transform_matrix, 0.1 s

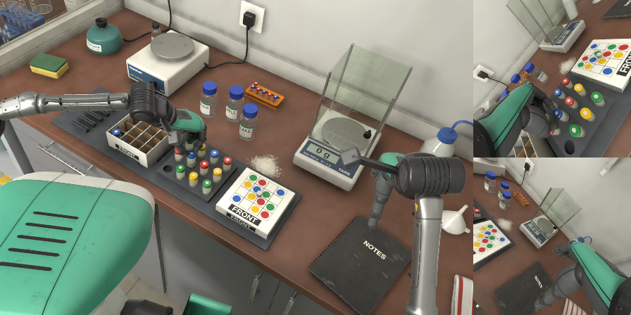R 434 -433 1138, 0 -1 -100, 100 0 0, 96, tips 15 -12 123, 21 106 124, 4 106 125, -13 107 122, -28 104 102. L 551 -18 971, 0 0 -100, -79 62 0, 6, tips 15 -31 124, 16 -62 125, 7 -43 72, -10 -41 63, -21 -39 58. Base. Camera -67 -270 1724, 64 14 -76, 30 -95 8
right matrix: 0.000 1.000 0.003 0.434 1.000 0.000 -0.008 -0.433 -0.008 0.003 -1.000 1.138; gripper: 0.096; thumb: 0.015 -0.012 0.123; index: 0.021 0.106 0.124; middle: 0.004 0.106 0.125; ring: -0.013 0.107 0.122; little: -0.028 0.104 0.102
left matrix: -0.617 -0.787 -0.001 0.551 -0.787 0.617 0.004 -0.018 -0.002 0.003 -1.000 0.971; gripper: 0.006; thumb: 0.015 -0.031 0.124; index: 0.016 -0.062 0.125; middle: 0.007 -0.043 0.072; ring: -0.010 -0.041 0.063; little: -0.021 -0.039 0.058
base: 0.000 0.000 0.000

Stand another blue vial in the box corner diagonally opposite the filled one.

left matrix: -0.546 -0.838 -0.001 0.553 -0.838 0.546 -0.008 -0.014 0.008 -0.004 -1.000 1.001; gripper: 0.000; thumb: 0.015 -0.037 0.123; index: 0.016 -0.056 0.124; middle: 0.007 -0.043 0.069; ring: -0.010 -0.041 0.060; little: -0.021 -0.039 0.056
